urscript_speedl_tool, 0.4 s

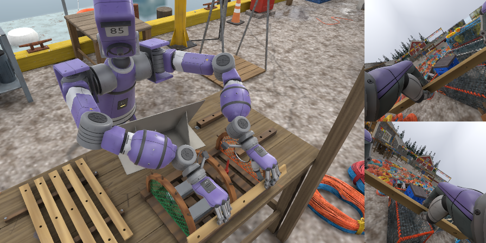R 149 763 452, 31 90 -30, 56 -43 -71, 3, tips 16 36 124, 21 54 125, 4 54 125, -13 53 122. L 316 764 577, 26 90 -35, -55 43 71, 3, tips 15 -34 124, 21 -52 126, 4 -53 125, -13 -53 122. Base. Camera 962, 1 64 77, 100 -2 0

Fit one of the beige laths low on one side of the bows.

speedl(in_tool([0.059, -0.085, 0.144, 0.48, 0.01, -0.02]), a=5) # right
rq_move(255) # right
set_thumb([0.000, 0.000, 0.000]) # right
set_index([0.000, 0.000, 0.000]) # right
set_middle([0.000, 0.000, 0.000]) # right
set_ring([0.000, 0.000, 0.000]) # right
speedl(in_tool([-0.070, 0.091, 0.139, -0.46, -0.02, -0.03]), a=5) # left
rq_move(255) # left
set_thumb([-0.003, 0.000, 0.000]) # left
set_index([-0.002, 0.002, 0.000]) # left
set_middle([0.000, 0.000, 0.000]) # left
set_ring([0.000, 0.000, 0.000]) # left
set_base([0.000, 0.000, 0.000])
